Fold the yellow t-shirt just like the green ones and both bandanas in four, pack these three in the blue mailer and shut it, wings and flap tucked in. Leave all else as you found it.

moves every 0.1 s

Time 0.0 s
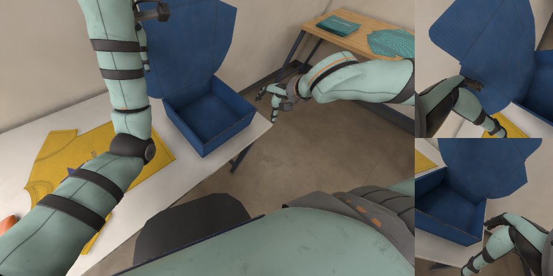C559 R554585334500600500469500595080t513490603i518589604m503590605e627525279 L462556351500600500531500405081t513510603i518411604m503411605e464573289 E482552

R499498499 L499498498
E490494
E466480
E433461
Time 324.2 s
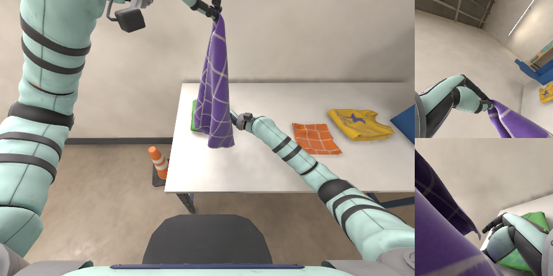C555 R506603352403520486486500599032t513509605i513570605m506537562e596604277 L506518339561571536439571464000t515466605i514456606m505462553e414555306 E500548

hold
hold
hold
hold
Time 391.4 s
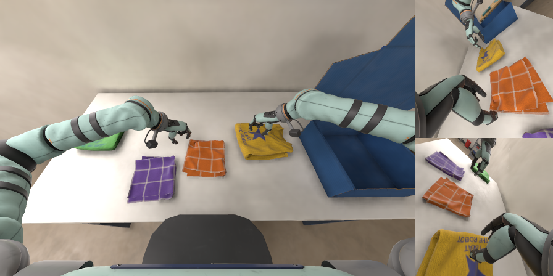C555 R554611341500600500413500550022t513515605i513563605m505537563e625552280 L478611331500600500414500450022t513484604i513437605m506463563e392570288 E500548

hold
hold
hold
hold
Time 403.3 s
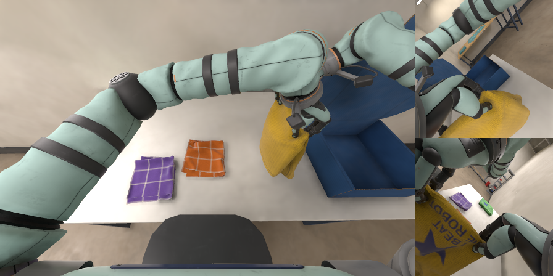C555 R560571340486599501401486506003t513525605i518540605m504541605e625541279 L560571307500600500400500495004t512466603i517449605m503450606e466545310 E500548

hold
hold
hold
hold
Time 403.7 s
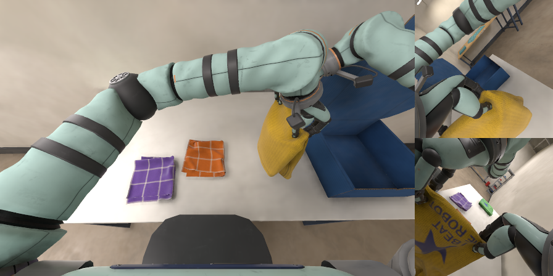C555 R560571340486599501401486506003t513525605i518540605m504541605e625541279 L560571307500600500400500495004t512466603i517449605m503450606e466545310 E500548

R499498499
hold
hold
hold
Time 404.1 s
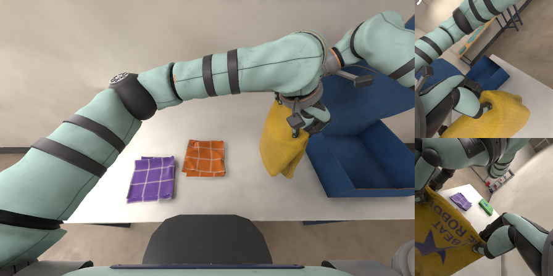C555 R560571340486599501401486506003t513525605i518540605m504541605e625541279 L560571307500600500400500495004t512466603i517449605m503450606e466545310 E500548

hold
hold
hold
hold
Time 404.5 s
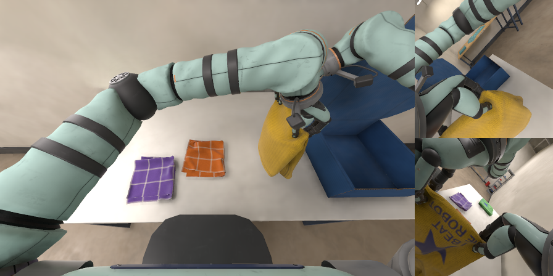C555 R560571340486599501401486506003t513525605i518540605m504541605e625541279 L560571307500600500400500495004t512466603i517449605m503450606e466545310 E500548

hold
hold
hold
hold
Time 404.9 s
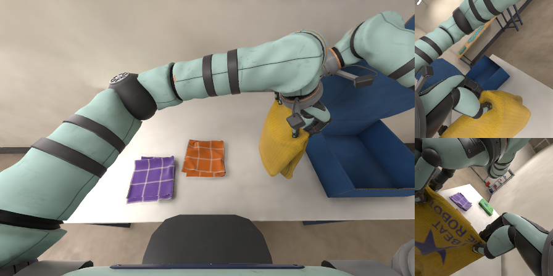C555 R560571340486599501401486506003t513525605i518540605m504541605e625541279 L560571307500600500400500495004t512466603i517449605m503450606e466545310 E500548

hold
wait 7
R497493499500501501500 L496493499e500502500
R494487499500502502500 L494487499501500499500
R491481498500503502500 L490481498501500498500
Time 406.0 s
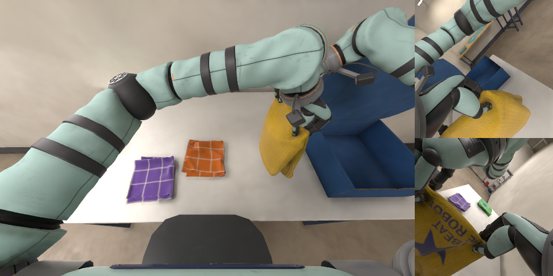C555 R559569340485599501401485507003t513525605i518540605m504541605e625540279 L559569307501600500400501495004t512466603i517449605m503450606e465545310 E500548

R488475498500505502500 L487475498500500497500
R487472499501505502500 L487472499500500497500
R488472499501504502500 L487473499500500497500
R488473498500505503500 L487473499500500497500
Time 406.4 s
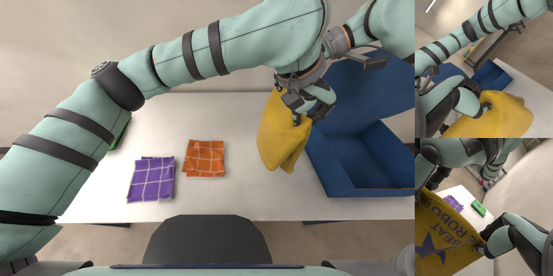C555 R554558340483598503403482514003t513525605i518540605m504541605e624537280 L555558307506600500400506495004t512466603i517449605m503450606e460540311 E500548

R488474498500505503500 L488474499500500498500
R491478499501503502500 L490478499500500498500
R493485499501502501500 L493485499
R496492499500501501500 L496492499
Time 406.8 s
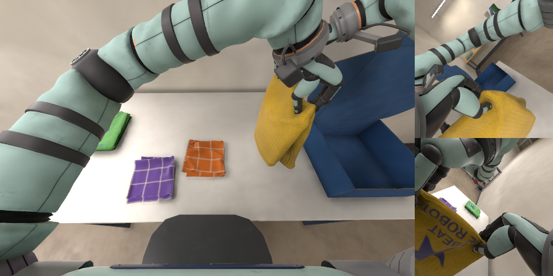C555 R551549340480598504404479519003t513525605i518540605m504541606e623534280 L551550307508600501400508495004t512466603i517449605m503450606e457535312 E500548

hold
hold
L499498498
hold
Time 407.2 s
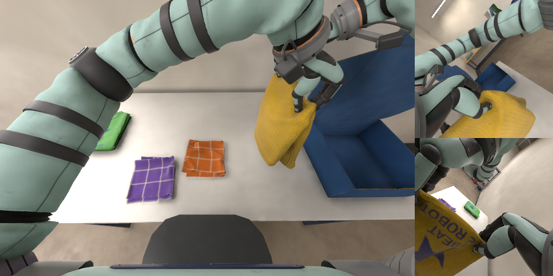C555 R550549340479598504404479519003t513525605i518540605m504541606e623534280 L551549307508600500400508495004t512466603i517449605m503450606e457535311 E500548

R498498498 B500496500
B500489500
B499481500
B499472500
